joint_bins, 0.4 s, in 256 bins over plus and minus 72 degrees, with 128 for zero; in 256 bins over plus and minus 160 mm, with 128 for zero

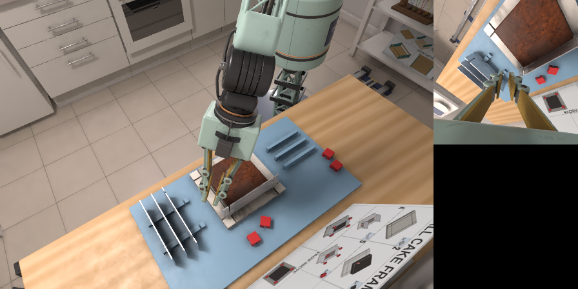R joints 85 50 92 -23 17 11, 74 -979 123, -8 -38 -92, 96 21 -17, 18. Torso joints 221. Base. Camera 273 -1250 793, -32 50 -81, 88 48 -5

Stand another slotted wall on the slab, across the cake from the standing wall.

134 131 118 163 138 69 26 128 128 128 128
